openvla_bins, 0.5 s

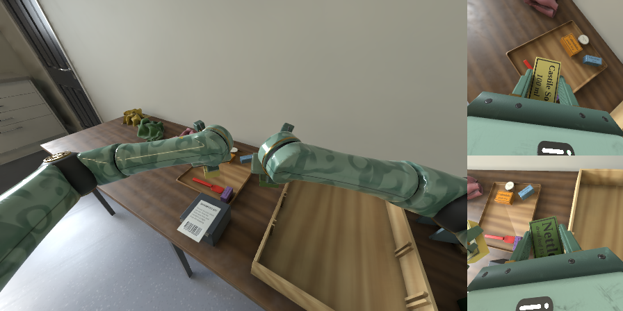R 108 43 478, 9 18 98, 99 9 -11, 54. L -85 22 546, -18 21 96, 96 -16 22, 48. Base. Head 8 37. Camera 504, 0 -80 -60

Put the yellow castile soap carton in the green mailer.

128 128 128 128 128 128 121 128 128 128 128 128 128 104 66 73 83 128 128
